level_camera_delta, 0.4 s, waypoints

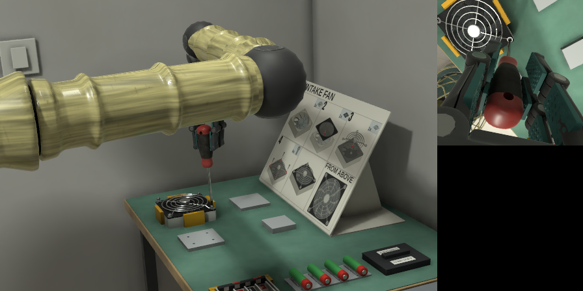R -49 432 1526, 0 100 0, 89 0 -46, 31. Base. Camera 631, -2 28 96, 100 6 0

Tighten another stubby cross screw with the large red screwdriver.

R502502497500580500469 B500500500
